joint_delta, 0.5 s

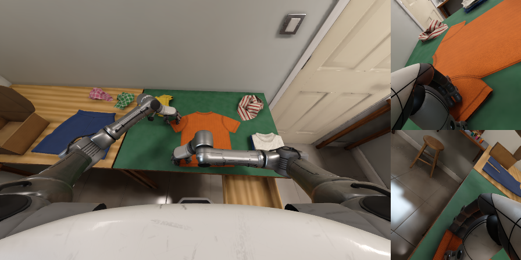R joints 33 27 -75 119 39 -61 -1, 370 69 817, 0 -3 -100, -1 100 -3, 32, tips 15 27 134, 25 76 136, 6 75 135, -11 75 131. L joints 35 34 -40 88 70 -62 -39, 637 147 817, 0 -1 -100, -27 96 -1, 33, tips 15 -26 134, 25 -75 135, 6 -75 135, -11 -75 131. Torso joints 811. Base. Head 0 56. Camera 125 1 1498, 56 0 -83, 0 -100 0

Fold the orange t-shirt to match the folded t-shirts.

R497512500505502503496483t502508500i500490500m500490500r500490500 L504491494493492501505484t502492500i500509500m500508501r500510500 B500500500
